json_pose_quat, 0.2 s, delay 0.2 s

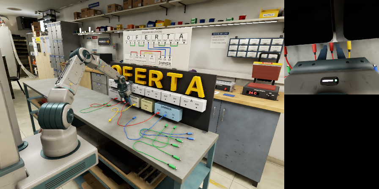R 695 202 915, 39 -1 -92, -3 -100 0, 30. Base. Camera -177 -680 1363, 73 62 -29, 65 -76 2
{"arm": {"position": [0.695, 0.202, 0.915], "rotation": [0.002, 0.980, -0.016, 0.197], "gripper": 0.030}, "base": [0.000, 0.000, 0.000]}

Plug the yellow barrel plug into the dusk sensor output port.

{"arm": {"position": [0.686, 0.202, 0.945], "rotation": [0.007, 0.980, -0.042, 0.196]}}
